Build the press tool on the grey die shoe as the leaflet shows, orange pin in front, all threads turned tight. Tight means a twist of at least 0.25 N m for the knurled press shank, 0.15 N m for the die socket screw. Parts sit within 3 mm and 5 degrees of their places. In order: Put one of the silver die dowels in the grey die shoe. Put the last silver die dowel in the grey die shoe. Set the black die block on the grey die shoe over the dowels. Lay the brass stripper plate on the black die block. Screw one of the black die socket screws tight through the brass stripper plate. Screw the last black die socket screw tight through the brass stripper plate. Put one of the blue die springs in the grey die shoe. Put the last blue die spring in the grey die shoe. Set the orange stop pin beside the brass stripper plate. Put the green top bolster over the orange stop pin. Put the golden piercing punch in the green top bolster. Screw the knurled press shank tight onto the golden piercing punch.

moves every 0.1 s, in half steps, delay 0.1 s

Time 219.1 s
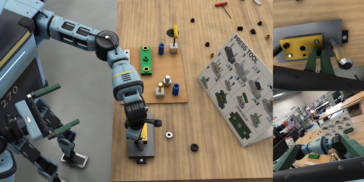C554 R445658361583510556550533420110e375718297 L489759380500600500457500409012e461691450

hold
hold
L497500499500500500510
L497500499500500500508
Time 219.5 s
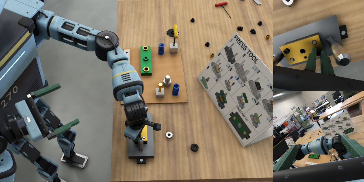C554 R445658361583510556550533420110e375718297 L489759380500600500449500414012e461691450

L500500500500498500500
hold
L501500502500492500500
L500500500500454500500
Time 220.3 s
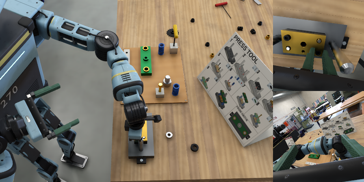C554 R444658361583509556550533420110e375718297 L489759379500600500501500400020e461691450

L500500500500390500500e502500499
L499498498498392501500
L500498500498394501500
L501498502500392500500
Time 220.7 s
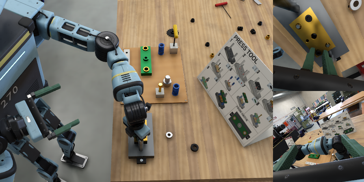C554 R445658361583510556550533420110e375718297 L489759379500600500574500433020e461692450

L501502502500392500500e497500499
L500502500498392501500
L499500498498392501500
L498502501500392500500
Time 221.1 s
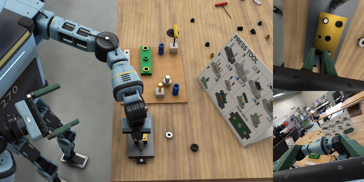C554 R444658361583509556550533420110e375718297 L489759379500600500600500508020e460693451

L500500500500392500500e500502500
L500498500498392501500
L500500500498392501500
L500500500500390500500
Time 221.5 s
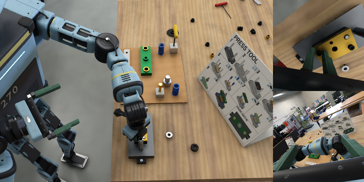C554 R445658361583510556550533420110e375718297 L489759379500600500562500578020e460694451

L500500500500392500500e500502500
L500500500497392499500
L500500500497392499500
L500500500498392501500
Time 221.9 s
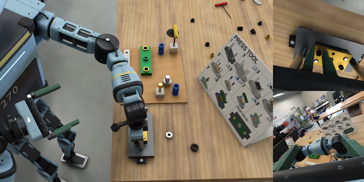C554 R445658361583510556550533420110e375718297 L489759379500600500484500599020e460695451

L500500500498392501500e497502497
L500500500500392500500
L500500500500392500500
L498506501498392501500
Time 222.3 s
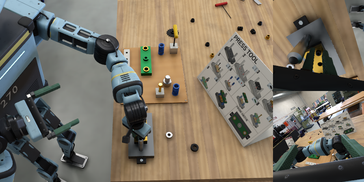C554 R444658361583509556550533420110e375718297 L489758379500600500417500556020e459697450

L500500500497400499500e501504502
L500498500500438500500
L500498500500478500500
hold
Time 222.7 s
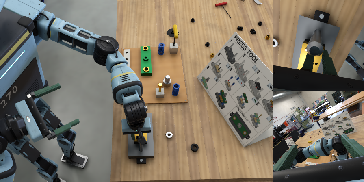C554 R445658361583510556550533420110e375718297 L489759380500600500400500492020e459698450

L500500500500502500480
hold
hold
L497500499500500500500
